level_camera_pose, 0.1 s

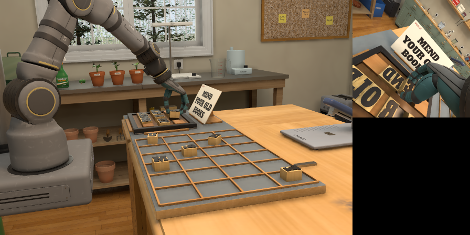R -15 239 1093, -12 99 -1, 97 12 19, 29, tips 13 18 105, 18 59 106, 4 60 105. Base. Camera 297, -1 23 97, 100 4 0
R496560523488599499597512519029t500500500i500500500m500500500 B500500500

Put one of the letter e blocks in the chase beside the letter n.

R497562523488599499597512519015t502513497i500490498m500496499
